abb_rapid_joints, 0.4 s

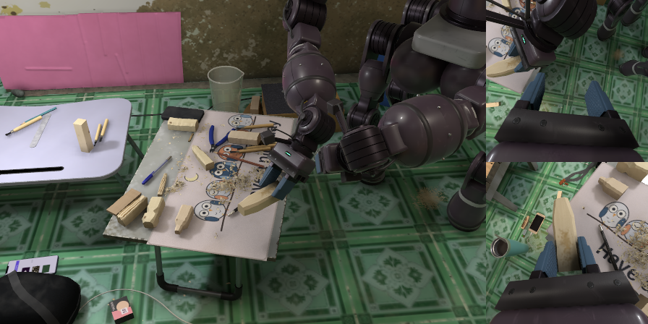R joints 59 27 -34 80 -24 -55 -104, 727 -144 384, 70 -14 -70, -22 -98 -2, 36. L joints 73 8 -5 71 45 -105 77, 674 -16 495, -45 -50 -74, -74 67 0, 69. Torso joints 7. Camera 1402 362 1169, -57 -51 -64, -65 76 -2
T_ROB_R: MoveAbsJ [58.6,26.6,-34.3,79.9,-23.6,-54.7,-103.7], vmax, fine, tool0;
T_ROB_R: g_MoveTo 36.1;
T_ROB_L: MoveAbsJ [73.3,7.6,-5.4,71.4,45.2,-105.3,77.1], vmax, fine, tool0;
T_ROB_L: g_MoveTo 69.0;
Set_torso [7.3];

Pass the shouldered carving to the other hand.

T_ROB_R: MoveAbsJ [55.0,35.3,-39.8,91.6,-16.7,-49.1,-112.9], vmax, fine, tool0;
T_ROB_R: g_MoveTo 26.8;
T_ROB_L: MoveAbsJ [72.9,6.9,-5.9,73.2,45.0,-106.2,78.2], vmax, fine, tool0;
